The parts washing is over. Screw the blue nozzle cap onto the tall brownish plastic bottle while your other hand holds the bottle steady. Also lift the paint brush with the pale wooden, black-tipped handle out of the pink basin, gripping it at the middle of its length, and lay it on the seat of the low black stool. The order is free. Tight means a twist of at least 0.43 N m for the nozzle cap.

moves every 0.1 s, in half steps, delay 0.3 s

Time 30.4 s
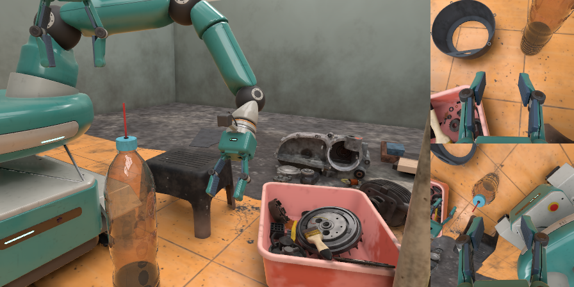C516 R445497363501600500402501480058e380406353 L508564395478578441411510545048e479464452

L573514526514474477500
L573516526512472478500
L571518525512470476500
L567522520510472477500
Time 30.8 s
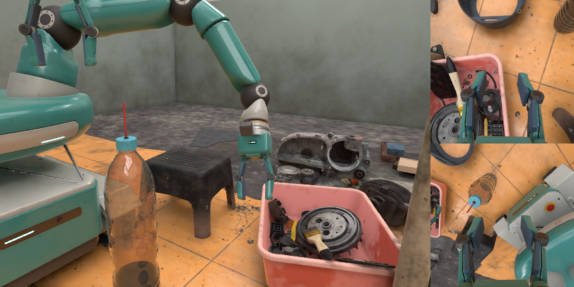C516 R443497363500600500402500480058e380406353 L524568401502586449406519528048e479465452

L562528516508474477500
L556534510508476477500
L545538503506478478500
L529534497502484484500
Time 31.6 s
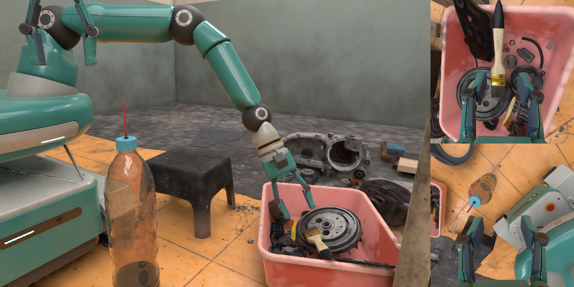C516 R443497363500600500402500480058e380406353 L548581407543584467411545499048e480479447

hold
L509512490499498498495
L520528481498498496500
L528542473498500496500
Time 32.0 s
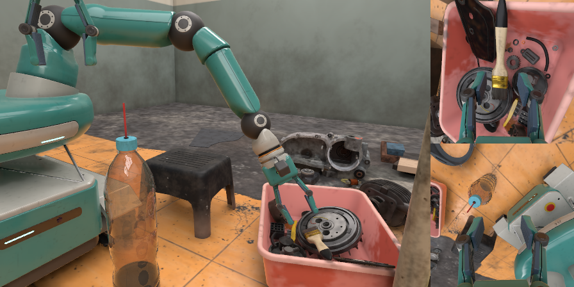C516 R443497363500600500402500480058e380406353 L549583406545583468412547499048e480480447

L533544474
L526540479502498499500
L518530486504498498492
L512516493504498498500
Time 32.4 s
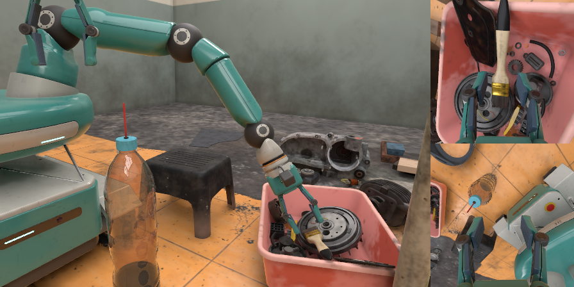C516 R443497363500600500402500480058e380406353 L553590402546582467413549498043e478495442

L506508498
hold
hold
L500498500500500500464
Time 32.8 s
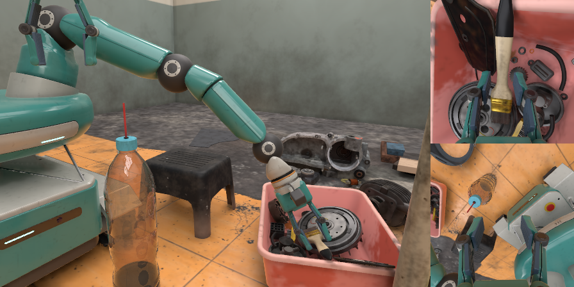C516 R443497363500600500402500480058e380406353 L557596400547583469413549498035e473507437

hold
hold
hold
hold
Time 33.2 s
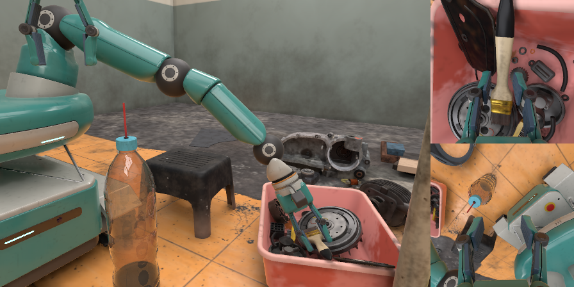C516 R443497363500600500402500480058e380406353 L557596400547583469413549498025e473508437

hold
hold
hold
L499488503
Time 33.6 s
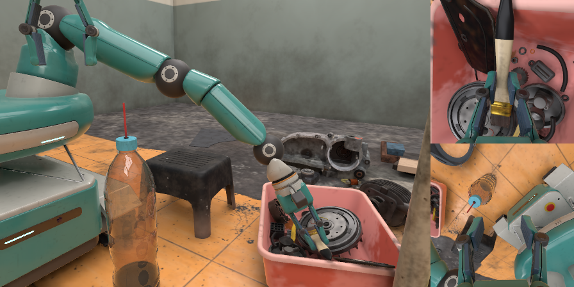C516 R443497363500600500402500480058e380406353 L557596400547583469413549498017e473508437

L495474504
L489448509
L479426513
L472408520500500504500
L463404526499498509500
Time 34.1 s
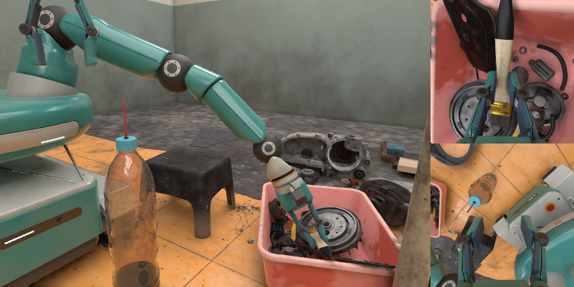C516 R444497363500600500402500480058e380406353 L556593400547583469413549498017e477497439

L454406536502496514500
L446412543506494519500
L441422552509492522500
L435432559511490521500
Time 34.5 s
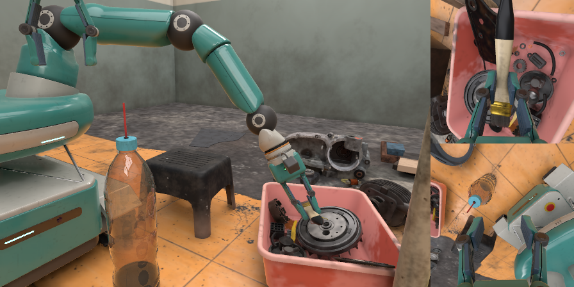C516 R443497363500600500402500480058e380406353 L550574405545584470411546496017e480470447

L428448566513488521500
L424460572514488518500
L422474575511488517500
L421482575510490515500
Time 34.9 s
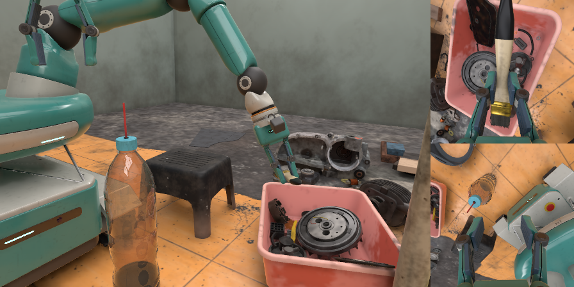C516 R443497363500600500402500480058e380406353 L537559417534591477406533493017e475449454

L419492578510492513500
L419496578510492513500
L419500578508490514500
L419500576507492512500
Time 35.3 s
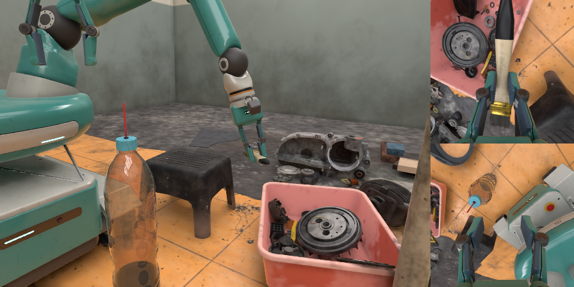C516 R443497363500600500402500480058e380406353 L520554432525596487404523488017e470438463

L421502575507492512500
L422504575509492511500
L425508571507494512500
L428512568506494510500
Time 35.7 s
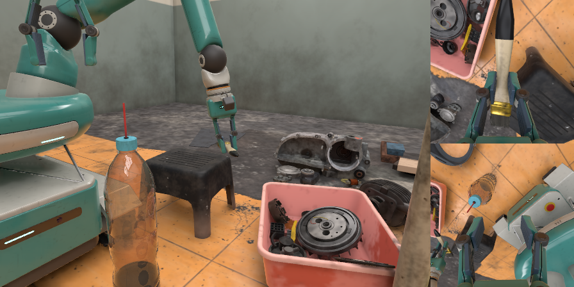C516 R443497363500600500402500480058e380406353 L503554449517598493403516483017e465432472

L434520561505494511500
L441526556505496511500
L451534548503498512500
L461540537502498510500
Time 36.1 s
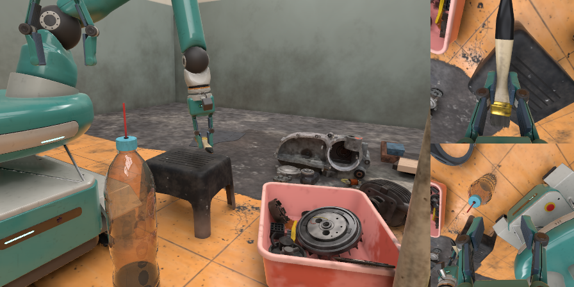C516 R443497363500600500402500480058e380406353 L487556463509600498403509479017e461431480

L473540524501498508500
L484532515
L494518507501500502500
L499508503
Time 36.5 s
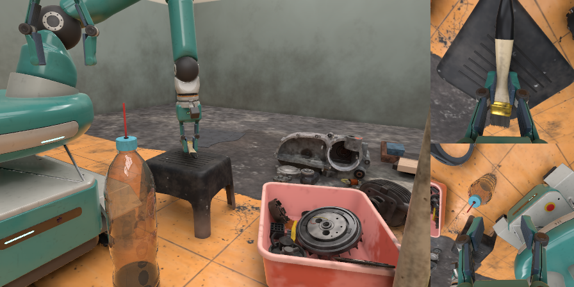C516 R443497363500600500402500480058e380406353 L477564473502600499403501477017e463437486

hold
hold
hold
L500498500500500500524
